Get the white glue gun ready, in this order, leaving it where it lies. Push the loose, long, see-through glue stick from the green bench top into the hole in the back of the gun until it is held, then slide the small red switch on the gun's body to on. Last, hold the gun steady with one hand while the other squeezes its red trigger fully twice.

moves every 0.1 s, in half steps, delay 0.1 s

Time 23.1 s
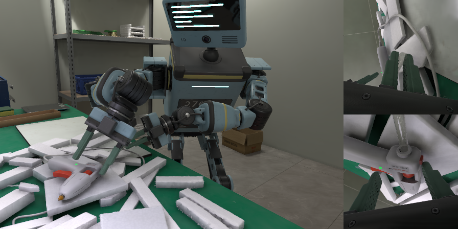C514 R451566384454583467589541480063e439536468 L464570432414534462541591489009e585554479

R510492502 L503502488
R510480493508494498515 L503502492
R507468492510488497500 L504502498
R498464496512482497500 L501500506
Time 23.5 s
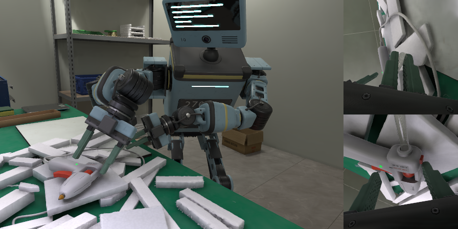C514 R452565383455583468589541481070e440535467 L464570431414534461541591488009e585555479

R485478501517468494500 Le504496498
R475496503525452492500
R470506506531440491500 L501500502
R468508507533434491500
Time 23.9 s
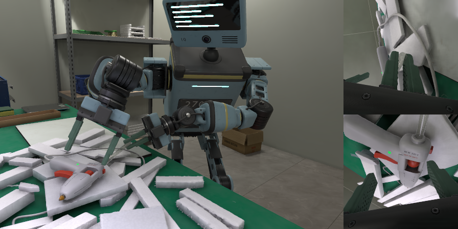C514 R449560383466589469592538508078e438531468 L464570432414534461541590488009e585554478

R467508509535432490500
R465508510535434490500
R468508511531436491500
R470510512527442491500
